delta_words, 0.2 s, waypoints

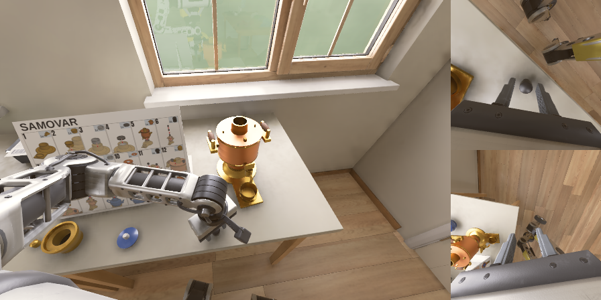R 367 160 133, 0 100 0, 53 0 -85, 42. L -28 503 164, 0 100 0, -79 0 -61, 43. Base. Head 11 46. Camera 523, 0 72 69, 100 0 0

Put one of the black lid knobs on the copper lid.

L right 0 tipaway 0 B500500500
